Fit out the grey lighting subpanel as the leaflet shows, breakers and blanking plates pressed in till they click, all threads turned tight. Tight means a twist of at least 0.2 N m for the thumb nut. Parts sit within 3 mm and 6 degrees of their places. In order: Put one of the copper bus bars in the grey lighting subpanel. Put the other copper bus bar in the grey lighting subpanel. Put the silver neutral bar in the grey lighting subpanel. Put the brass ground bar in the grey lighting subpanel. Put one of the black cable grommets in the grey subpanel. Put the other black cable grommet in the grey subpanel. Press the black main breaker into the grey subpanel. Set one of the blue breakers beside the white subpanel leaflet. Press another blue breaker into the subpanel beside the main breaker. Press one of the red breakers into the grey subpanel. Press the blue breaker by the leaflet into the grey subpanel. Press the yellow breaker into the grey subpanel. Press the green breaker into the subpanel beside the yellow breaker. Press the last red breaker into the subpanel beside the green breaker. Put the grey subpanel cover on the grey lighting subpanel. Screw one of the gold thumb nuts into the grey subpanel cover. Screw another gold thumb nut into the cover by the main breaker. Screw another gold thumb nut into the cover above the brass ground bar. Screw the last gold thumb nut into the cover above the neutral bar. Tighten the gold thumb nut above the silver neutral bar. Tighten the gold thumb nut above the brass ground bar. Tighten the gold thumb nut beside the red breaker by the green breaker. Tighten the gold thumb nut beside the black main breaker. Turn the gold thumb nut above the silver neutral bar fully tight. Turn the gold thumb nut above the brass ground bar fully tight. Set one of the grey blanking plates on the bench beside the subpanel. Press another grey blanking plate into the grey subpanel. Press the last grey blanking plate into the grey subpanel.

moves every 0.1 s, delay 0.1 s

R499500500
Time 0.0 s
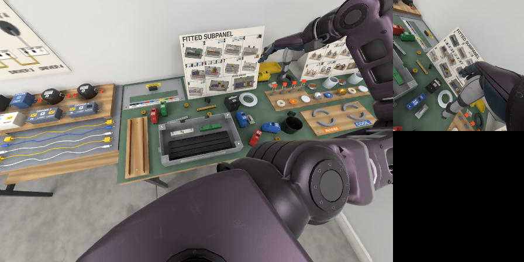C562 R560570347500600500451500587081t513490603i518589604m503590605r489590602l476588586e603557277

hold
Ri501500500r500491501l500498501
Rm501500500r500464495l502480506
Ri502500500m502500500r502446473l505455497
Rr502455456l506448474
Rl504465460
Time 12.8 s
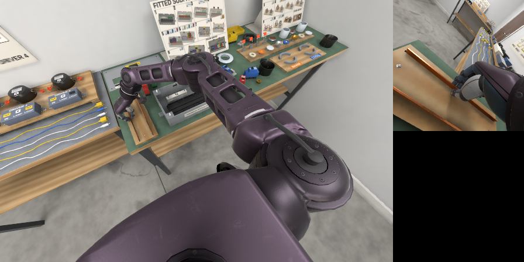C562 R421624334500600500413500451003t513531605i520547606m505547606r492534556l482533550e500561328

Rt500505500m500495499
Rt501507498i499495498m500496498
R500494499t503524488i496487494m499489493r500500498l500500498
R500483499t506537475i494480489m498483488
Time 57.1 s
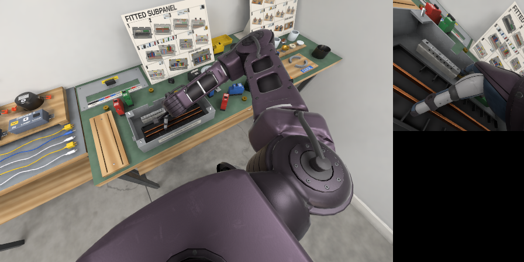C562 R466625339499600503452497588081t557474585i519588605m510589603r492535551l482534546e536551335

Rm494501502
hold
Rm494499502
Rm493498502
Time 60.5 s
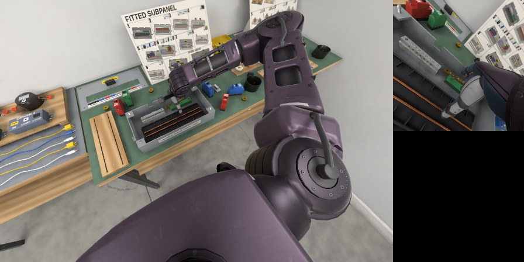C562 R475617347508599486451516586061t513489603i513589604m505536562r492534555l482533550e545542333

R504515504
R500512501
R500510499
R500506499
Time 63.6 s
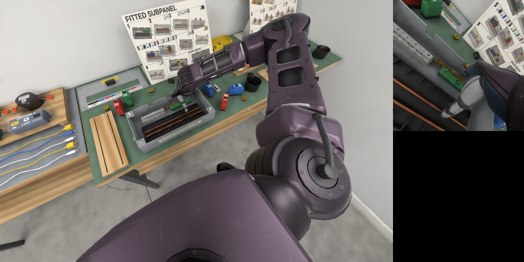C562 R482620352507599487451514586059t513489603i513585605m505536562r492534555l482533550e553543331

R513500507502500500500
hold
R500499500
hold
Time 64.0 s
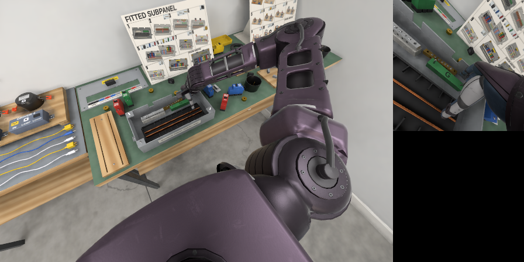C562 R487620355506599490451512586061t513489603i513589604m505536562r492534555l482533550e556544330

hold
Rt499495498
Rt498487494
Rt498485493
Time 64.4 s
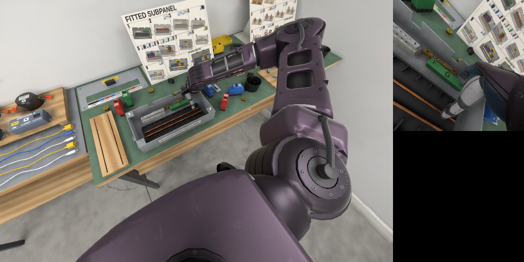C562 R487620355506599490451512586065t512485601i513589604m505536562r492534555l482533550e556544330

Rt499489494
hold
hold
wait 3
R499503499
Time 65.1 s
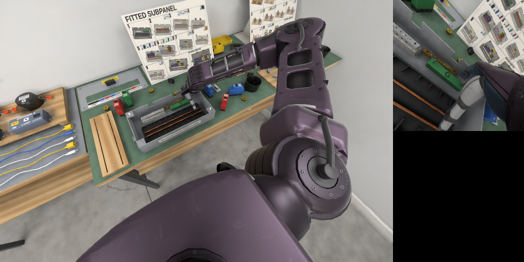C562 R487620355506599490451512586076t511474595i513589604m505536562r492534555l482533550e556544330

R500506499499500500500
R500507500
R500507500
R499507499
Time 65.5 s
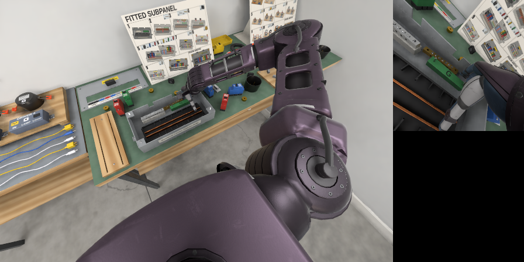C562 R487623355506599489451513586076t511474595i513589604m505536562r492534555l482533550e555545330

R499507499
R498504499499500499500
R497501498
R496500495499500499500
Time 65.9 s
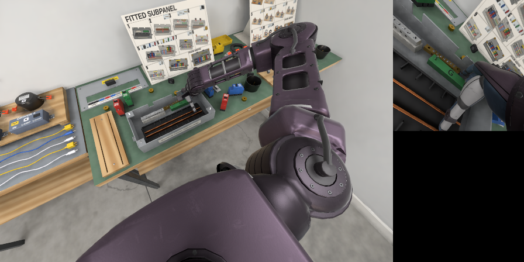C562 R487625355507599488451514586076t511474595i513589604m505536562r492534555l482533550e554546331

R495499493
R495499492
R494499491
R494500491
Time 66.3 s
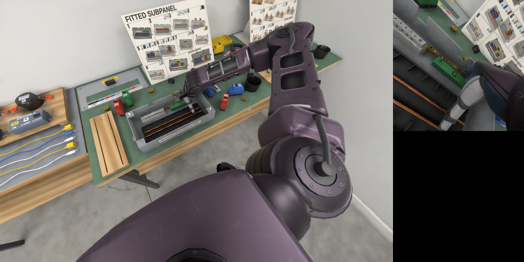C562 R485625353507599487452515586076t511474595i512589604m505536562r492534555l482533550e553546331

R495500492e496498501
hold
R499499499
R499499501
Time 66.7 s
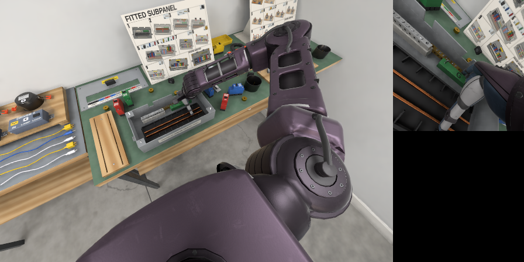C562 R484625351507599487451515586076t511474595i512589604m505536562r492534555l482533550e552545331

R498499502
R496499499
R494500495
R493500492
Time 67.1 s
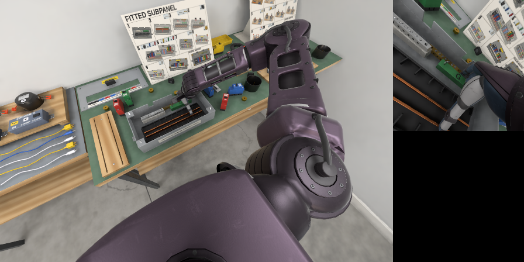C562 R483625351507599487452515586076t511474595i512589604m505536562r492534555l482533550e550545332

R492500492
R493499493
R493499494
R495500495
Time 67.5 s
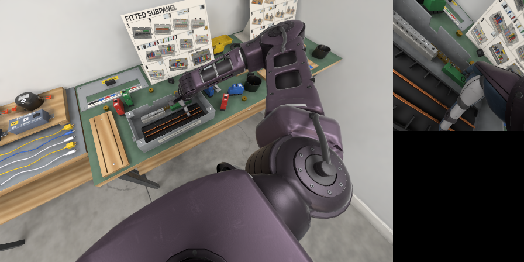C562 R480625348507599487452515586076t511474595i512589604m505536562r492534555l482533550e548546332

R498500497
hold
hold
R500494500t502526509
R500489500t501527509
